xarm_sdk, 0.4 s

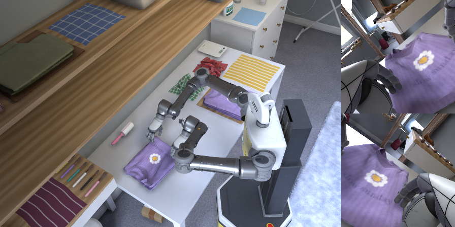R 689 -208 67, 7 6 -100, 65 75 9, 56, tips 13 15 134, 25 87 135, 6 87 136, -12 88 131. L 546 -87 64, 6 7 -100, -67 -74 -9, 55, tips 13 -15 134, 25 -86 136, 6 -87 135, -11 -87 131. Base. Camera 449 1015 1685, 7 -66 -75, -100 -2 -7
right.set_servo_cartesian([689.0, -208.1, 67.3, 174.8, 0.5, 139.0])
right.set_gripper_position(458)
right.move_thumb(12.7, 14.8, 134.2)
right.move_index(24.8, 86.7, 135.2)
right.move_middle(6.4, 87.0, 135.5)
right.move_ring(-11.8, 87.6, 131.5)
left.set_servo_cartesian([545.5, -87.0, 64.3, -174.6, 0.3, -42.1])
left.set_gripper_position(453)
left.move_thumb(12.8, -15.2, 134.3)
left.move_index(24.9, -86.4, 136.0)
left.move_middle(6.4, -87.0, 135.4)
left.move_ring(-11.4, -87.1, 131.3)
base.move(0.0, 0.0, 0.0)

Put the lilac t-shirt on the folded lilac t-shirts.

right.set_servo_cartesian([684.4, -211.3, 34.8, 174.6, 0.5, 138.0])
right.set_gripper_position(461)
right.move_thumb(12.5, 14.5, 134.2)
right.move_index(24.8, 86.3, 135.2)
right.move_middle(6.5, 86.3, 135.5)
right.move_ring(-11.8, 87.4, 131.4)
left.set_servo_cartesian([545.6, -87.3, 33.2, -174.7, -0.1, -42.7])
left.set_gripper_position(454)
left.move_thumb(12.2, -15.2, 134.3)
left.move_index(24.9, -86.6, 136.0)
left.move_middle(6.3, -87.1, 135.4)
left.move_ring(-11.4, -86.9, 131.3)
base.move(0.1, -0.1, 0.0)
